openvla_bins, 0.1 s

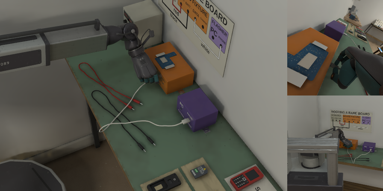R 39 -64 1544, 21 53 82, 40 72 -57, 0, tips 15 37 104, 19 57 104, 7 33 70, -8 29 64, -17 31 57. Camera 1994, -1 -66 -75

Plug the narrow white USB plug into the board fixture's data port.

129 128 128 128 128 128 0 128 128 128 128 128 128 128 128 128 128 128 128 128 128 128
